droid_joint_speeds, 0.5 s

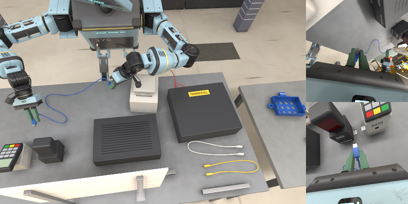R joints 118 73 -88 108 -111 52 44, 602 -381 109, 64 14 -75, 2 -99 -16, 16. L joints 116 32 -73 109 98 -71 -65, 474 2 170, 1 -58 -81, 63 -63 46, 12. Torso joints 345. Base. Camera 1089 99 1012, -51 10 -85, 12 99 5

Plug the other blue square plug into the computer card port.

[-0.17, 0.11, -0.07, -0.17, -0.14, -0.19, -0.28, 1.00, -0.26, 0.24, 0.41, -0.18, 0.38, 0.13, -1.64, 1.00, 0.003, 0.000, 0.000, 0.000]
